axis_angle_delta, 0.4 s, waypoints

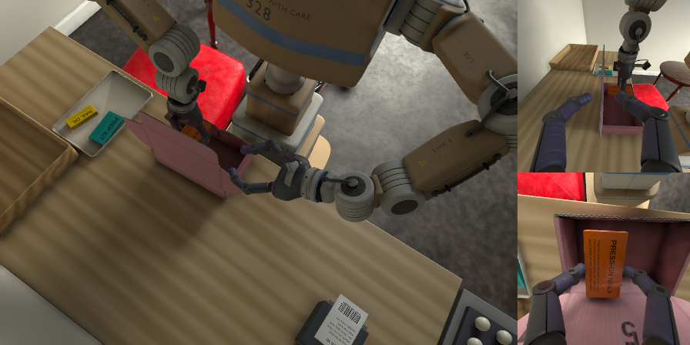R 360 -110 107, 0 0 -100, 2 100 0, 52, tips 0 -35 146, 0 35 146. L 432 80 287, 1 -92 -39, -100 -3 5, 35, tips 0 26 146, 0 -25 146. Base. Camera 698 216 945, -37 -13 -92, -48 88 6

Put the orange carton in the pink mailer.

right position: -0.1 0.0 -2.6; rotation: -0.05 0.74 0.67 0.8; gripper: 3.8; thumb: 0.0 1.0 -0.2; index: 0.0 -1.4 -0.2
left position: 0.0 0.0 0.0; rotation: 0.22 0.83 0.51 0.1; gripper: 3.5; thumb: 0.0 0.0 0.0; index: 0.0 -0.1 0.0
base: 0.0 0.0 0.0
